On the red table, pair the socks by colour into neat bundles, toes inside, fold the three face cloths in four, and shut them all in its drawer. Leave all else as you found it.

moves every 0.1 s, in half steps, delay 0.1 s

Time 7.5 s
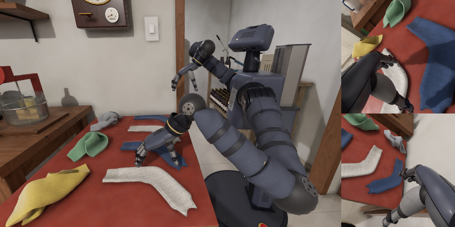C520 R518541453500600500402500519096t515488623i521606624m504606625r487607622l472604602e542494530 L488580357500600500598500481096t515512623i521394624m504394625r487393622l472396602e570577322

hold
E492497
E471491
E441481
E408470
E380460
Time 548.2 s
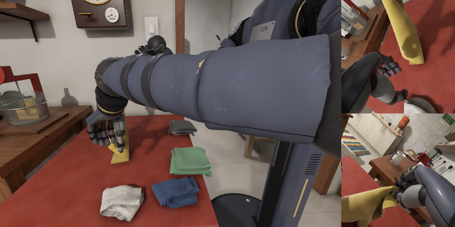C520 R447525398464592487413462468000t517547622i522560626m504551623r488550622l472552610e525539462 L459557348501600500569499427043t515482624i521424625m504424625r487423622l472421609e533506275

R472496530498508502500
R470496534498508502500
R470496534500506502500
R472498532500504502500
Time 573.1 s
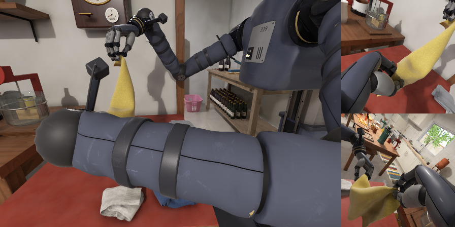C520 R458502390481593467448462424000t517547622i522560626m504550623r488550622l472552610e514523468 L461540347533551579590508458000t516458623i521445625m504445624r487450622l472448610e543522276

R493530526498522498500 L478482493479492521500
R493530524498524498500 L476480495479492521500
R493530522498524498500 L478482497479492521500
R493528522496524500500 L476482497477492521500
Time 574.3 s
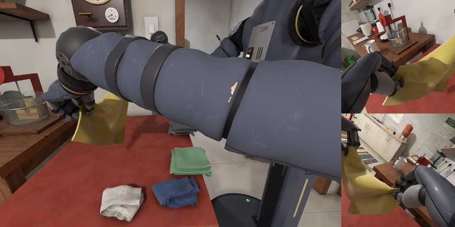C520 R453519404467591476414460467000t516547622i522560626m504550623r488550622l472552610e528538472 L443530347486588546588532465000t517458623i522445626m504445624r487450622l472448610e536512275

R493522514496528502500 L469484520481488519500
R495518512498524500500 L473486518485490517500
R496512508500518500500 L479488513489494511500
R498508504500510500500 L486492509492496506500
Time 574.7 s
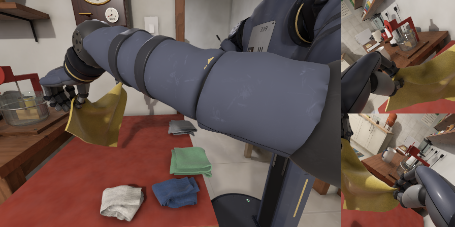C520 R451524407463591480410460485000t516548622i522560626m504550623r488550622l472552610e530541469 L436527351472590533586539468000t516458623i521444626m504445624r487450622l472448610e532512279

R498504502500504500500
R500500500500502500500
hold
hold
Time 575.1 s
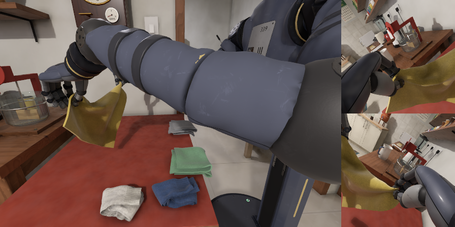C520 R451524407462591482409460488000t516548622i522560626m504550623r488550622l472552610e530541468 L435526352469590531586540468000t516458623i521444626m504445624r487450622l472448610e531512280

hold
hold
hold
hold
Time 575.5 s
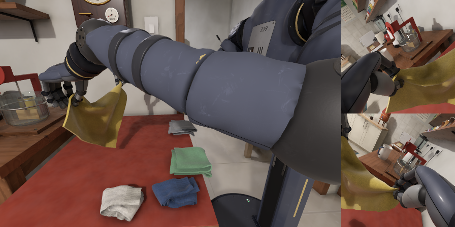C520 R451524407462591482409460488000t516548622i522560626m504550623r488550622l472552610e530541468 L435526351469590531586540468000t516458623i521444626m504445624r487450622l472448610e531512280

hold
hold
hold
hold
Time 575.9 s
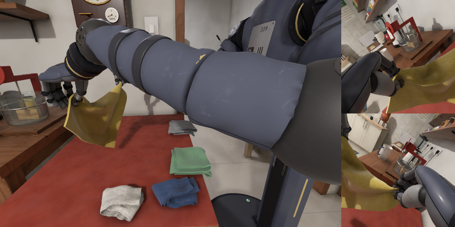C520 R451524407462591482409460488000t516548622i522560626m504550623r488550622l472552610e530541468 L435526351469590531586540468000t516458623i521444626m504445624r487450622l472448610e531512280

hold
hold
hold
hold
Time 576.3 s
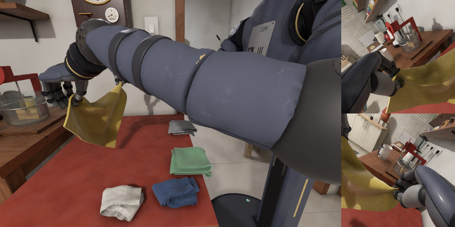C520 R451524407462591482409460488000t516548622i522560626m504550623r488550622l472552610e530541468 L435526351469590531586540468000t516458623i521444626m504445624r487450622l472448610e531512280

hold
R498500504 L494500504498496502500
R494502508 L488500509498494502500
R491504517498504500500 L479500517496490504500
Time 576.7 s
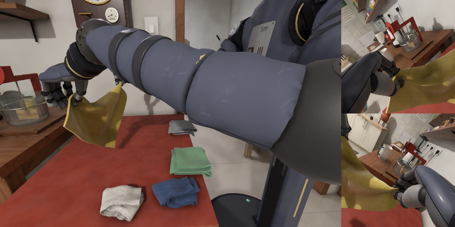C520 R450524408462591482409460488000t516548622i522560626m504550623r488550622l472552610e531541469 L434526352468590530586541469000t516458623i521444626m504445624r487450622l472448610e530513281

R487506521498506500500 L471500524494486506500
R483510527500506500500 L464504530492484506500
R482512531500508500500 L460506534494486506500e464504546
R484514533500510500500 L458506538
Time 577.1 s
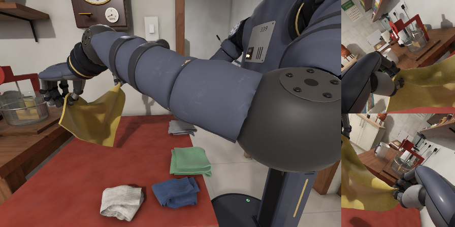C520 R447526413461591483409460492000t516548622i522560626m504550623r488550622l472552610e532542471 L427527357462590523587543476000t516458623i521444626m504445624r487450622l472448610e524515289

R486512531500510502500 L458506538498500504500
R486512531500512502500 L458510540500506504500
R486514531500514500500 L458512542500512506500
R488516531500512500500 L464516542500514504500
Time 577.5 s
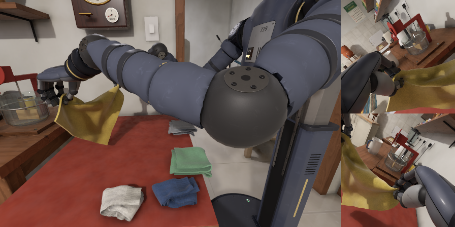C520 R444529420459590486409459500000t516548622i522560626m504550623r488550622l472552610e534543472 L418529365460589523586545474000t516458623i521444626m504445624r487450622l472448610e518514299

R492520529500512500500 L474522537502514504500
R501528524500510502500 L490528533502510506500
R511536519500506504500 L503538526502506506500
R523544515500502506500 L517544519502504506500
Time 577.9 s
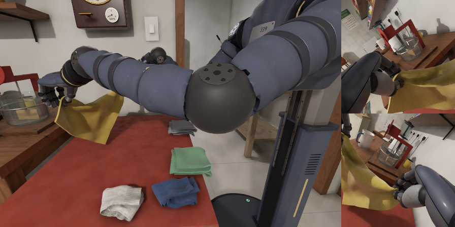C520 R443534425458590489409458507000t515548622i522560626m504550623r488550622l472552610e538546474 L413534373460587527581548467000t516458623i521444626m504445624r487450622l472448610e516516304

R531546510500502506500 L525548511502502508500
R534546506500502506500 L530546506502500508500
R536544502 L534544502504500508500
R536544502500500504500 L538542502504500506500
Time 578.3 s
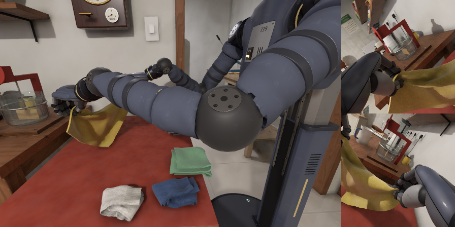C520 R449544427454588490411455508000t515548622i522560626m504550623r488550622l472552610e550551477 L418544376456585529578552467000t516458623i521444626m504445624r487450622l472448610e522525303

R538542502 L540544502502500506500
R538544502500500502500 L538544502502500506500
R538544502500500502500 L538544502502500504500
R536544502502500504500 L536544500502500504500
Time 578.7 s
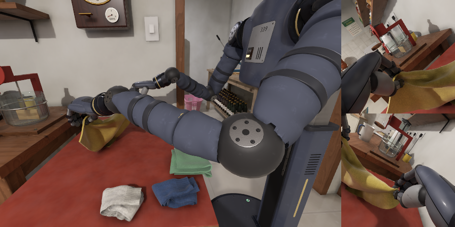C520 R457553428452587490412453508000t515548622i522560626m504550623r488550622l472552610e561554478 L427553376452582531576557468000t516458623i521444626m504445624r487450622l472448610e531535302

R536544500e551508511 L536544500500500504500m501504499
R536544500500500502500 L536544500500500504500
R536544500500500502500 L536544502502500504500
R536544502500500502500 L536544502502500504500i499513495m500504498
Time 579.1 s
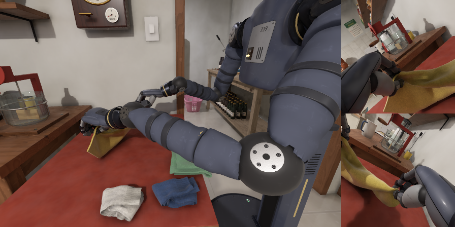C520 R465562428450586490413451507000t515548622i522560626m504550623r488550622l472552610e572556480 L434562376450580532575559469000t516458623i521444626m504446625r487450622l472448610e540543303

R538542500 L538544502t501483493
R538540500 L540542502500500504500
R538540502 L540540502
R540538502 L542538502502500502500r500501500
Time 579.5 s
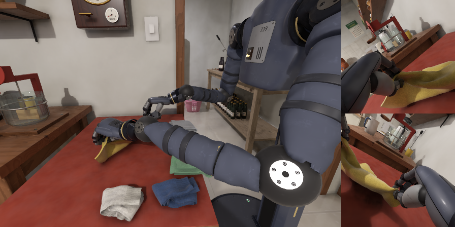C520 R473571428450586490414450507000t515548622i522560626m504550623r488550622l472552610e583557479 L442572376448579533573561469000t516458623i520444626m504446624r487450622l472448610e550550304

R544536502 L542534502
R542528502 L540528502
R538520502 L536520500
R528512500 L528512500
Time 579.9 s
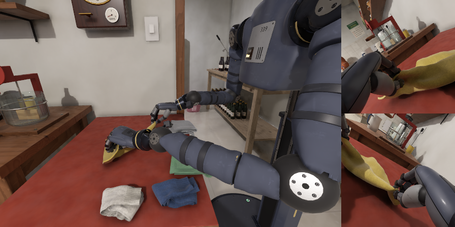C520 R482578428450586490414450507000t515548622i522560626m504550623r488550622l472552610e593556479 L451578377447578533573562470000t516458623i520444626m504446624r487451622l472448610e559554305

R516506501 L518508501
R506502500 L508504502
R502502500
hold
